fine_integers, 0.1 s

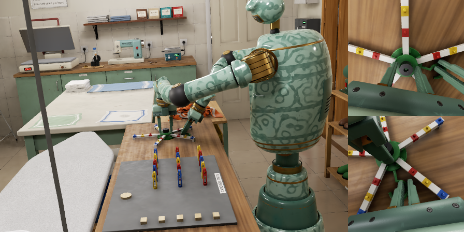R 484 43 17, 48 26 -84, 48 -88 0, 10. L 547 108 41, 0 1 -100, -82 -58 -1, 42. Base. Camera -384 1638 598, 48 -84 -27, -87 -48 -7
48351,4267,1749,-27935,-7047,-8320,987,54697,10785,4083,-27795,14397,56,4186,0,0,0

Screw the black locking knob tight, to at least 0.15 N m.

48337,4248,1727,-27936,-7047,-8319,993,54744,10712,4221,-30172,8244,106,4186,-2,-1,-1
